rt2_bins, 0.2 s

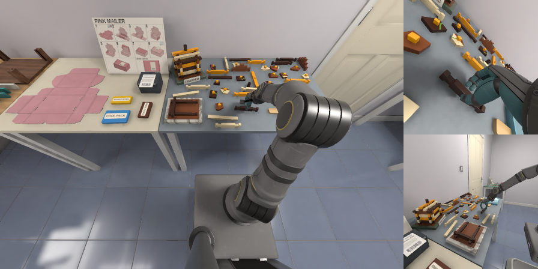R 530 -89 28, 0 0 -100, 100 -9 0, 19, tips 13 24 105, 18 56 105, 4 56 105. Base. Head 0 58. Camera 9 158 574, 53 0 -85, 0 -100 0

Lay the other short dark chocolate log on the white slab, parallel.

0 128 128 125 128 128 128 222 128 129 128 128 127 128 128 126 128 128 128 128 128 128
